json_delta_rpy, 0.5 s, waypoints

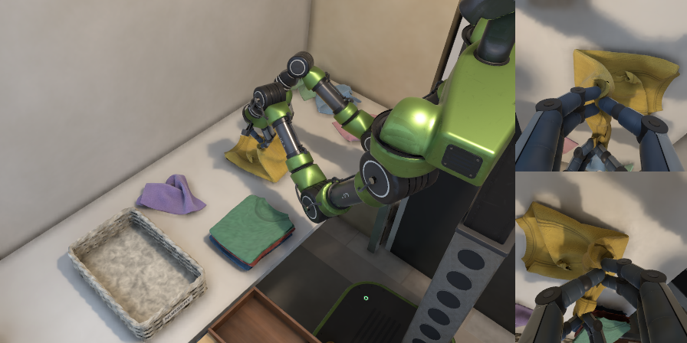R 615 -111 957, -15 11 -98, -87 -49 7, 0, tips 0 -4 141, 12 8 144, -12 6 144. L 606 -5 957, -10 -17 -98, 99 8 -12, 0, tips 0 5 141, 12 -8 144, -12 -8 144. Base. Camera -124 953 2050, 43 -55 -72, -78 -62 1

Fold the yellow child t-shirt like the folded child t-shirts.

{"right": {"position": {"x": 52.7, "y": 4.7, "z": -29.3}, "rotation": {"roll": -0.2, "pitch": 0.5, "yaw": 0.0}, "thumb": {"thumb_x": 0.0, "thumb_y": 19.9, "thumb_z": -12.1}, "index": {"index_x": 0.0, "index_y": -18.7, "index_z": -9.3}, "middle": {"middle_x": 0.0, "middle_y": -16.1, "middle_z": -8.1}}, "left": {"position": {"x": 52.8, "y": 5.2, "z": -29.1}, "rotation": {"roll": -0.2, "pitch": 4.4, "yaw": -0.1}, "thumb": {"thumb_x": 0.0, "thumb_y": -19.7, "thumb_z": -11.7}, "index": {"index_x": 0.0, "index_y": 20.0, "index_z": -10.0}, "middle": {"middle_x": 0.0, "middle_y": 17.4, "middle_z": -9.1}}, "base": {"forward": -0.1, "left": 0.0, "turn_left": 0.0}}
